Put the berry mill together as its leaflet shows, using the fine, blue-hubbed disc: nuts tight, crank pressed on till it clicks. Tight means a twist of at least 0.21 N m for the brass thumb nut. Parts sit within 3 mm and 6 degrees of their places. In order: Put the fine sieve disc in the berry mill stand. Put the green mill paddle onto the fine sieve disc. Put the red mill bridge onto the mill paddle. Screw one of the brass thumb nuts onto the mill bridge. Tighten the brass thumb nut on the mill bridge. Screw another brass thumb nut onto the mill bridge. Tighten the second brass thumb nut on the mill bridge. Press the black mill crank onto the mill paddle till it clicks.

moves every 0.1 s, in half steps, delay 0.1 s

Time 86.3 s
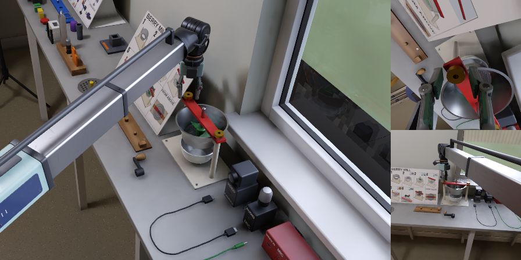C542 R515723547500600500597500524043e501668527

R500500500500338500500
R500500500500338500500
R500500500500340500500
R500500500500340500500
R500500500500356500479
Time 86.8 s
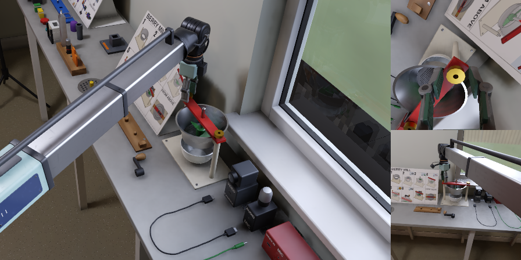C542 R515723547500600500521500598043e501668527

R500500500500438500500
R500500500500534500500
R500500500500608500500
R500500500502644500500
R500500500500656500500
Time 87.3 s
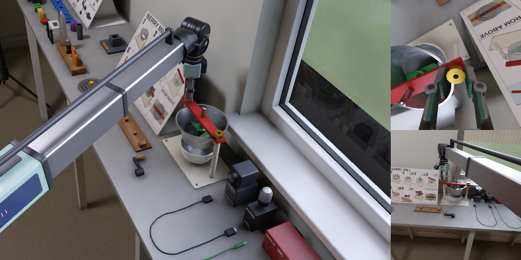C542 R515723547500600500513500599029e501668527

R500500500500660500500
R500500500500660500490
R500500500500660500500
R500500500500660500500
R500500500500662500500
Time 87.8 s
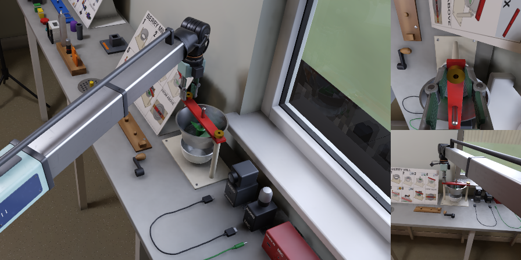C542 R515723547500600500595500532029e501668527

R500500500500662500500
R500500500500662500500
R500500500500660500500
R500500500500660500500
R500500500500660500500
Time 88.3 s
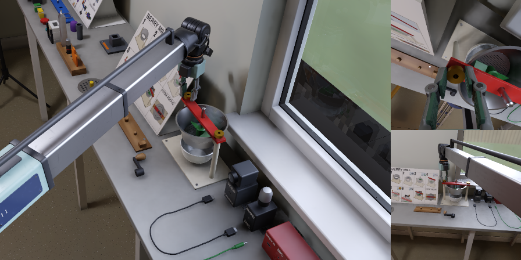C542 R515723547500600500570500429029e501668527

R500500500500660500500
R500500500500660500500
R500500500500662500500
R500500500500662500500
R500500500500662500500
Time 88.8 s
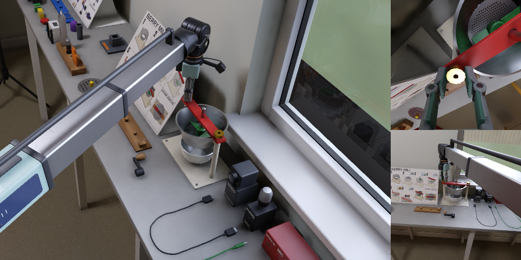C542 R515723547500600500466500406029e501668526

R500500500500660500500
R500500500500660500500
R500500500500660500500
R500500500500652500500
R500500500500612500500
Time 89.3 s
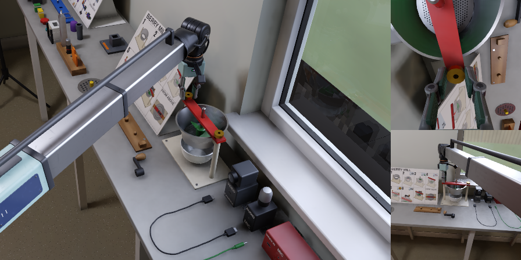C542 R515723547500600500401500489029e501668526

hold
hold
hold
hold
hold
